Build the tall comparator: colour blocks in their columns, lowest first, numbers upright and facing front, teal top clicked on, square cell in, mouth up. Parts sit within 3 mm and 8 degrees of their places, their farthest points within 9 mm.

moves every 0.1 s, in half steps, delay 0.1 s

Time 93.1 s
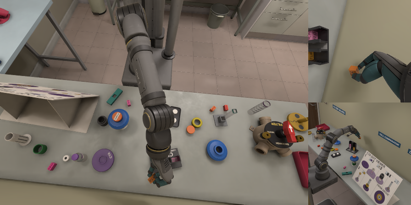C565 R506623240454582465560500420005t513526604i513549605m506537553e488573351

R540536539500550500500
R532538539498550500500
R522536534498548500500
R513534530498544500500
R507526520498534500500
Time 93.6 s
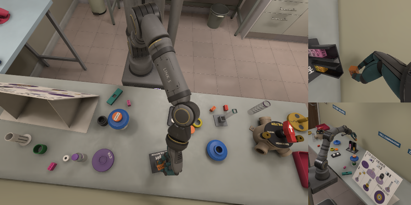C565 R513630248445582482531500405005t513526604i513549605m506537553e499573352

R503520513
R500512508500510500500
hold
hold
R498500500
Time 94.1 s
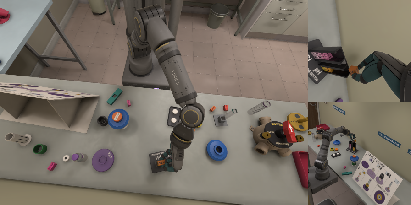C565 R514633251444582488519499402005t513526604i513549605m506537553e502574351

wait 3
R496504499
R494510499
R494514499
R494516499500502500500
R496516501
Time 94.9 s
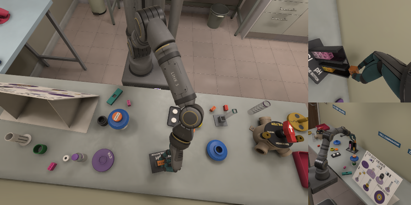C565 R514635251444582488519499402005t513526604i513549605m506537553e502574351

R498516501
R498514501
R498512500
hold
hold
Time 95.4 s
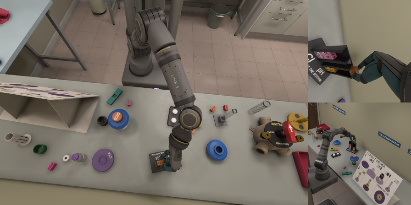C565 R513638251443582489518499402005t513526604i513549605m506537553e503575350

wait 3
Rt501507498i501494498
Rt500501500i500499500
Rt500499500i500501500
Rt500498500i500501500
Rt500498500i500502500
